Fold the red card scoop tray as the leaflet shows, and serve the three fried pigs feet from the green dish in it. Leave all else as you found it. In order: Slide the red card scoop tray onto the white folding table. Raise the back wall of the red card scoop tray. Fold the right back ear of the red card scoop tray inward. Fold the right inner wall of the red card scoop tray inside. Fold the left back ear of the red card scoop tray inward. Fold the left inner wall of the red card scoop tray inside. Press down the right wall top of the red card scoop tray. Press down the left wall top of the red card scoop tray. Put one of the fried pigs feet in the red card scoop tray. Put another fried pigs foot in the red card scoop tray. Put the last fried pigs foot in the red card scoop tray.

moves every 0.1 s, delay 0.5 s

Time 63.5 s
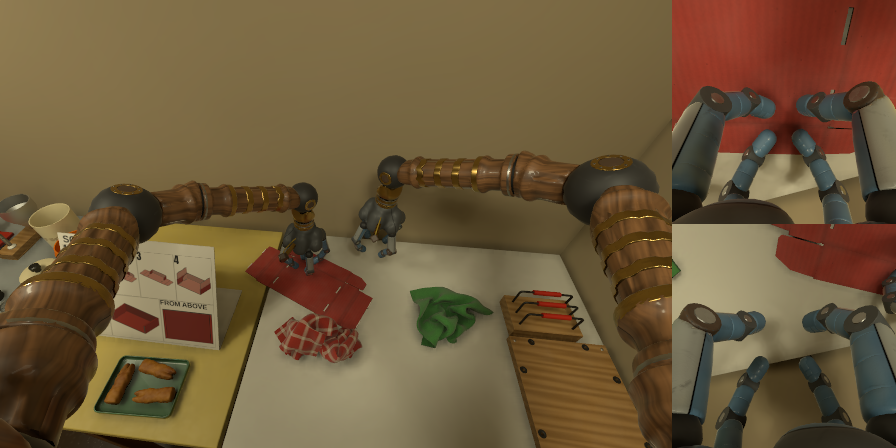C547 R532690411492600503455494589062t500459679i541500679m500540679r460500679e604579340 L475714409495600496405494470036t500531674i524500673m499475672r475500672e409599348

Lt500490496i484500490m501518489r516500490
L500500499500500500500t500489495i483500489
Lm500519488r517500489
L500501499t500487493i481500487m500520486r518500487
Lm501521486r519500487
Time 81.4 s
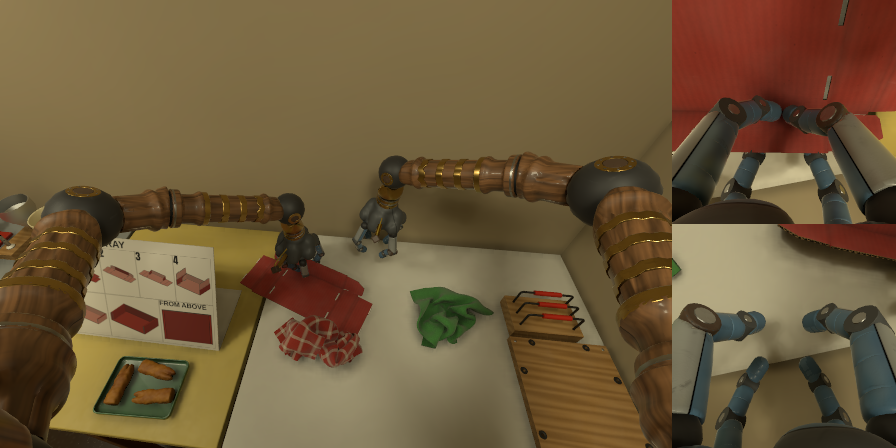C547 R532691410492600503454494589062t500459679i541500679m500540679r459500679e605579338 L474712403504600509405507468022t500512679i517500679m499470679r467499679e394596341

Lt500470479i461499467m501540473r540501474
Lt500471477i459500464m501538472r537501474
Lt500474480m504530478r527503481
Li461504467m506527481r525504483
Lt500475480
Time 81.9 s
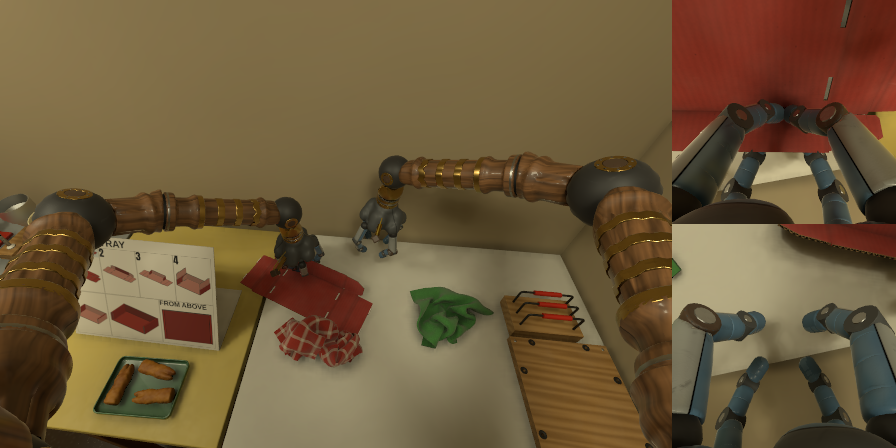C547 R532691410492600503454494589062t500459679i541500679m500540679r459500679e605579338 L474712403506599513406510468021t500511679i513501680m499471679r468499679e392596340

L501500499m507526481
Lr524505484
hold
L501499499t500474479m508526482
hold
L502495500t499473478r524506484
